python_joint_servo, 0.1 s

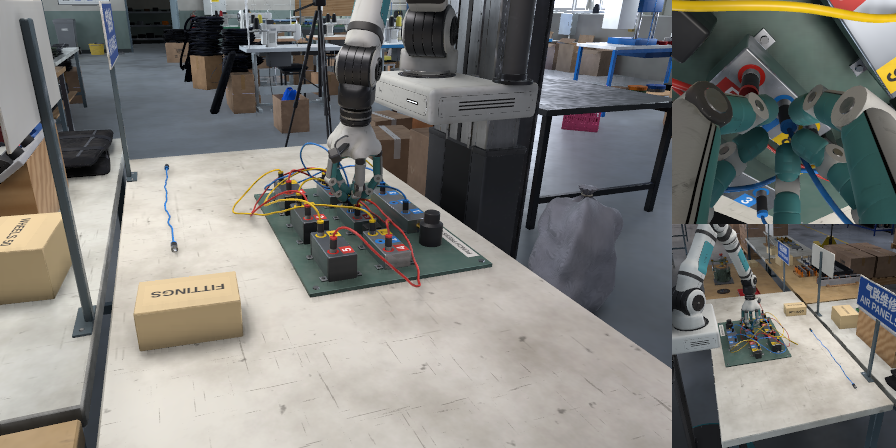R joints -45 29 121 -8 36 148, 371 282 83, -1 -14 -99, -11 -98 14, 20, tips 0 -20 146, 18 -6 146, 6 12 143, -9 17 146, -18 -6 146. Torso joints 728. Base. Camera 738 1217 437, -31 -87 -39, -94 34 0
arm.servo_j([-0.785, 0.511, 2.106, -0.143, 0.634, 2.586])
arm.gripper.move(0.020)
arm.move_thumb(0.000, -0.020, 0.146)
arm.move_index(0.018, -0.006, 0.146)
arm.move_middle(0.006, 0.012, 0.143)
arm.move_ring(-0.009, 0.017, 0.146)
arm.move_little(-0.018, -0.006, 0.146)
torso.move(0.728)
base.move(0.000, 0.000, 0.000)

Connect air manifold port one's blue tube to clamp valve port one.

arm.servo_j([-0.786, 0.510, 2.106, -0.146, 0.638, 2.587])
arm.gripper.move(0.048)
arm.move_thumb(0.000, -0.031, 0.146)
arm.move_index(0.030, -0.010, 0.146)
arm.move_middle(0.015, 0.028, 0.142)
arm.move_ring(-0.017, 0.035, 0.144)
arm.move_little(-0.030, -0.010, 0.146)
